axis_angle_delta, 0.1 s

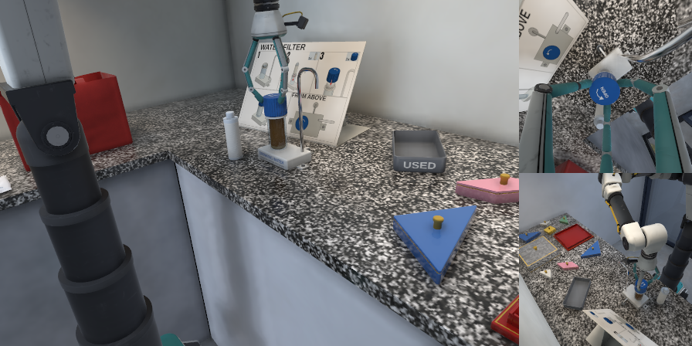R 512 0 167, 0 0 -100, -95 -30 0, 51, tips 0 -34 198, 28 14 199, -24 18 199. Base. Camera -75 -712 377, 54 74 -41, 78 -62 -10

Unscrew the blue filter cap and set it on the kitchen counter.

position: 0.1 0.2 0.0; rotation: 0.01 -0.01 1.00 34.0; gripper: 3.6; thumb: 0.0 3.0 -0.8; index: -3.8 -2.4 -1.6; middle: 3.4 -2.6 -1.5
base: 0.0 0.0 0.0
